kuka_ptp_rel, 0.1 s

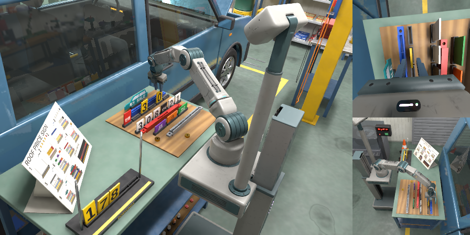R joints 27 59 3 61 -19 55 -105, 664 -343 959, 0 -26 -97, -100 0 0, 28. Torso joints 600. Base. Camera -256 1067 1905, 40 -72 -56, -84 -53 9

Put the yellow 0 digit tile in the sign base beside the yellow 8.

PTP_REL {A1 -0.06, A2 0.27, A3 -0.07, A4 0.33, A5 -0.10, A6 -0.63, A7 0.25}
